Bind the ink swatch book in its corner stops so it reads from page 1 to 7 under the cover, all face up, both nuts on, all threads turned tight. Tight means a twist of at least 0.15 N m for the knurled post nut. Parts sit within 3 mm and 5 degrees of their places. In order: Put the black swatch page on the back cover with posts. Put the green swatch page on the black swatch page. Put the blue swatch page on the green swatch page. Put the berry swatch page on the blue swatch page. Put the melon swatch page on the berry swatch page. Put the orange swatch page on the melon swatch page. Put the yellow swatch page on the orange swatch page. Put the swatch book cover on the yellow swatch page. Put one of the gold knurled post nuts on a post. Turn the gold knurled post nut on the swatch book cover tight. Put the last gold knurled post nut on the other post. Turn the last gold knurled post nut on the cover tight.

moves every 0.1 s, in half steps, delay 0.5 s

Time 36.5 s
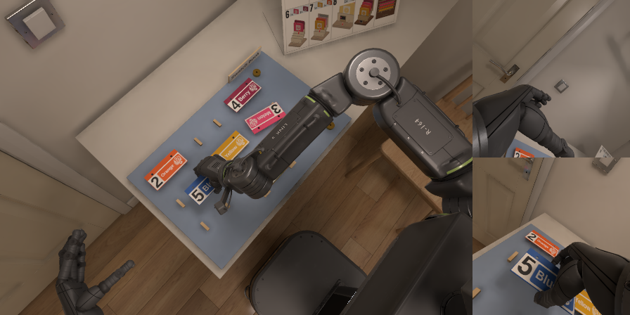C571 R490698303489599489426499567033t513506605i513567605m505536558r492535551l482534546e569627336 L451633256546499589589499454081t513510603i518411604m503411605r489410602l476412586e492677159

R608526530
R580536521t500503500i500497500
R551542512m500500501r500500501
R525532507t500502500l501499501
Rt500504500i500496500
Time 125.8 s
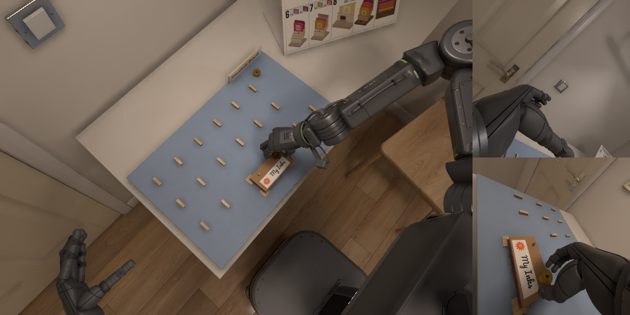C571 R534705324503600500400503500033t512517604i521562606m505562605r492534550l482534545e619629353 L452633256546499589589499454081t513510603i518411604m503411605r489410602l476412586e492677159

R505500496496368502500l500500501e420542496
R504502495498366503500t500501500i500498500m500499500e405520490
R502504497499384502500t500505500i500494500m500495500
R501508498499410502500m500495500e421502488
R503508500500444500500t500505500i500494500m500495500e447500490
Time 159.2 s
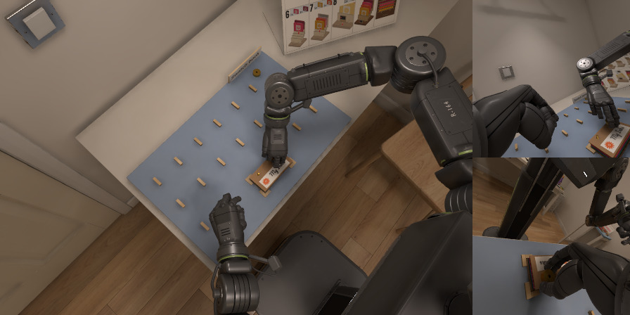C571 R534706324500600500504500400020t513524604i520555606m505557605r492534555l482533550e600641352 L507678286521572566545553428000t518463567i514460604m505463563r492466556l481468550e501696175

Rt502520493r500500498l500500498 L582576551484508543500
Rt502521492i498490497r500500498 L575586553484508541500
Rm500489496r500500498l500500498 L558590552486508535500
Rt502522492r500501498 L540586546489506527500
Rl500501499 L519570535494504518500
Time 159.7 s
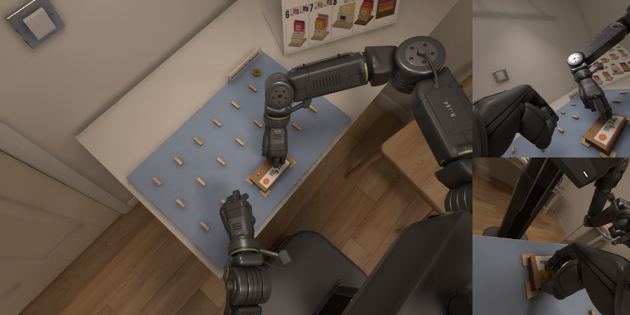C571 R534706324500600500504500400017t513526604i520554605m505556604r492534552l483533547e600641352 L513684290513577562537555425000t518463567i514460604m505463563r492466556l481468550e505700180

Rt503523491i499490497l500501499 L507552523
Ri499489496m499488495r499501499 L500530513
Rt503524490l500501499
Ri498489496 Li499497501
Rt503525489r500501499
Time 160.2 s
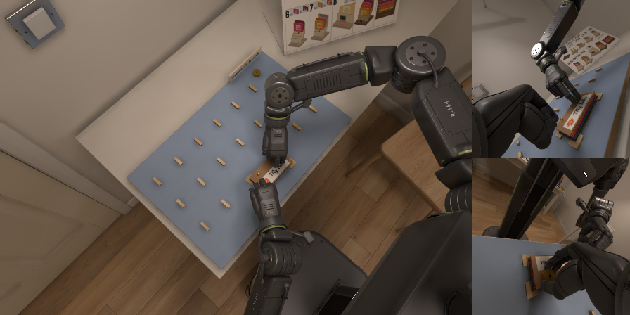C571 R534706324500600500504500400016t513526604i520554605m506556605r492534549l482533544e600641352 L526701300493584554518554418000t518463567i514460604m505463563r492466556l481468550e515708191

Rt503527488i498489496m500487495
hold
R500498497500514500500i498488496e506492502
R501498496500536500500 Li500498501
R501498496500562500500
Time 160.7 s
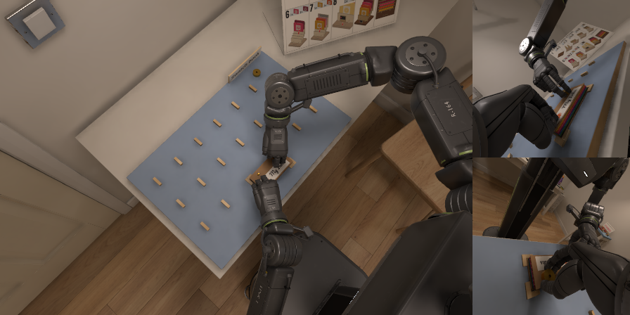C571 R534706324500600500504500400016t513526604i520553605m505556605r492536547l482535543e600641352 L527707303490584553515554417000t518463567i514459604m505463563r492466556l481468550e517709192

R500498497500580500500 Li500499500
R500498497500590500500e567484508 Li500502499
R500500497500594500500 Li500503499
R498498499500596503500
R498500499500598503500e546460500
R497498500500598503500e537462498 Li500502499
R497498500500596500500t505527488e522468497
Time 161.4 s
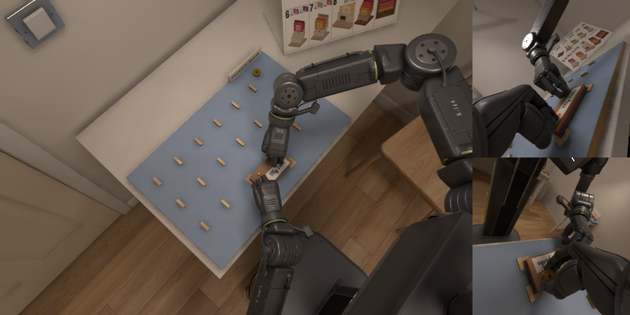C571 R534706324501600500477500403016t512526604i520553605m506556605r492536547l482535543e606640353 L527707303490584553515554417000t518463567i515459605m505463563r492466556l481468550e517709192

R498500499497596500500
R498500499497596500500
R500500500499596502500 Li501504498
R499500502500598503500
R499498502500600503500t507527488
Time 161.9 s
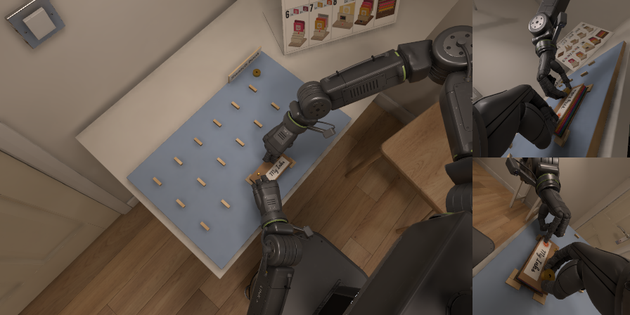C571 R534707324500600501421501439016t512526604i521553605m506556605r492536547l482535543e617633353 L527708303490584553515554417000t518463567i514459605m505463563r492466556l481468550e517709192

R499500502502600501500e468536503
R499500502502592501500e449522501 Li501505498
R502500501502580501500 Li501506498
R502500501502560501500e453504499 Li501507497
R502500501t508527487 Li501509497
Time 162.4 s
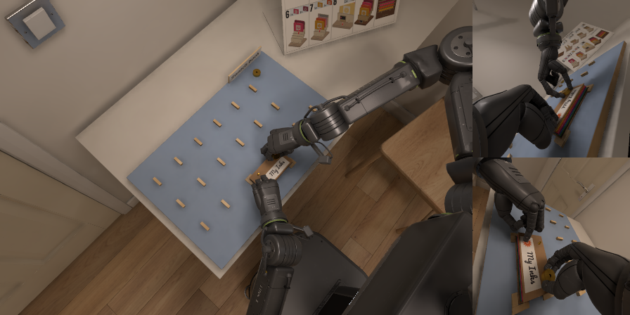C571 R534707324501600500400501500016t511527604i521553605m506556605r492536547l482535543e621636353 L527707303490584553515554417000t518463567i515459604m505463563r492466556l481468550e517709193

hold
Li502510496
hold
Rt506526488i496487495 Li501508496
Rt504519493i497490497m499490497
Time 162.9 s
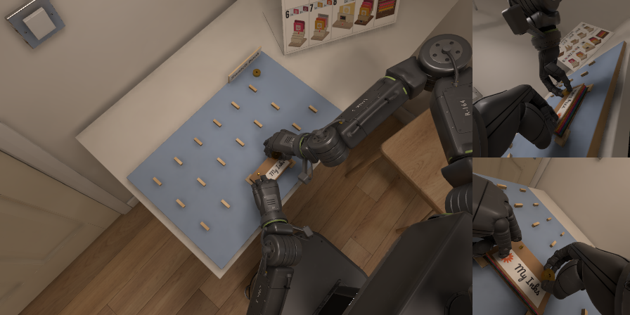C571 R534707324500600500418500557016t512526604i521553605m506556605r492536547l482535543e613641353 L527707303490584553515554417000t518463567i515459605m505463563r492466556l481468550e517709192

Rt501506498i500497499m500497499 Li499508496
R502498501498498499500t500499500i501500500m500501500 Li500509496
R502492501498484499500t500499500i501501500m500501500
R500488500500464500500t500499500i500502500m500502500 Li500509495
R500486500500432500500t500499500i500502500m500502500 Li502508496
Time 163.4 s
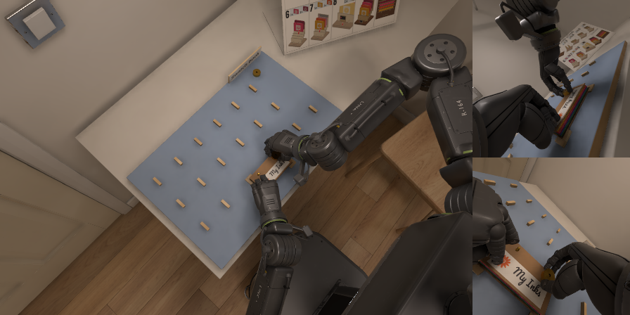C571 R534707324500600500422500562016t513526604i521554605m506556605r492536547l482535543e611640353 L526707303490584553515554417000t518463567i518462604m505463563r492466556l481468550e517709193

R498490499500406500500t500493500i499506500m500506500r500500501l500500501e558468499
R498494499498388499500t500492500m500504500r500499503l500499503e547458498 Li502508496
R498496499500382500500t499494500i499504500m500502500r500498506
R498496499499386502500t499498500r500500504l501499504
R496496502499394504500r500500502l500500503e491470498
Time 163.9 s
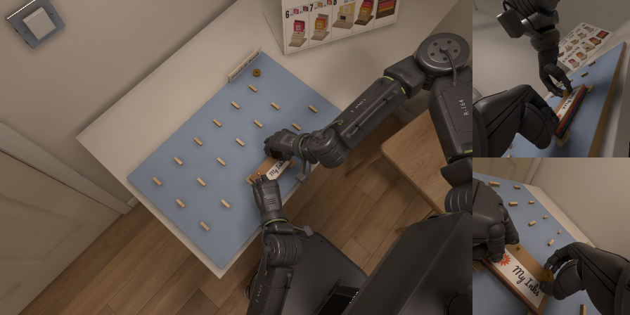C571 R534706324500600500418500557021t513524604i522556605m506558605r492536547l482535543e613640353 L527707304490584553515554417000t518463567i515463603m505463563r492466556l481468550e517709193

R496500502499410504500r500500502
R497508500499428504500l500500501 Li502509496
R501510498499452502500r500500502l500500501
R501506496499474502500r500500502
Rl500500501 Li502508496
